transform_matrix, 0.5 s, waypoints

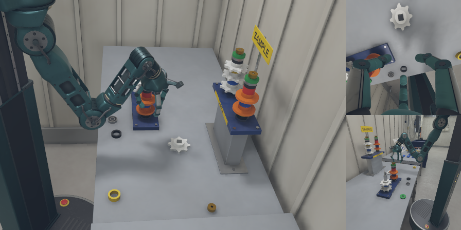R 348 259 182, 0 0 -100, -35 -93 0, 63, tips 0 -39 152, 34 20 153, -35 20 153. Base. Camera 728 -744 995, -22 75 -62, 93 35 9
matrix: 0.935 -0.355 -0.004 0.348 -0.355 -0.935 0.004 0.259 -0.006 -0.003 -1.000 0.182; gripper: 0.063; thumb: 0.000 -0.039 0.152; index: 0.034 0.020 0.153; middle: -0.035 0.020 0.153
base: 0.000 0.000 0.000

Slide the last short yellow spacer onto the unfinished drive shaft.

matrix: 0.731 -0.683 -0.002 0.347 -0.683 -0.731 0.002 0.068 -0.002 0.000 -1.000 0.113; gripper: 0.062; thumb: 0.000 -0.040 0.152; index: 0.035 0.020 0.153
